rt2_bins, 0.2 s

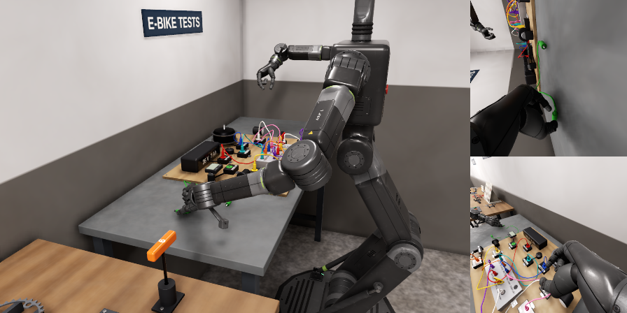R 428 -399 1114, -29 50 -82, 86 50 0, 12, tips 15 28 124, 15 66 125, 6 43 74, -10 40 66, -21 39 59. L 482 381 839, 80 -2 -60, 0 100 -2, 10, tips 15 -29 125, 15 -65 125, 6 -43 74, -10 -41 66, -21 -39 60. Base. Camera -79 1299 1421, 35 -87 -35, -93 -37 -2

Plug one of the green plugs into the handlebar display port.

0 128 128 128 128 128 128 222 128 128 128 128 128 128 128 128 128 128 128 128 128 128 128 128 128 124 128 125 127 228 128 128 128 128 128 128 128 128 128 128 128 128 128 128 128 128 128 128
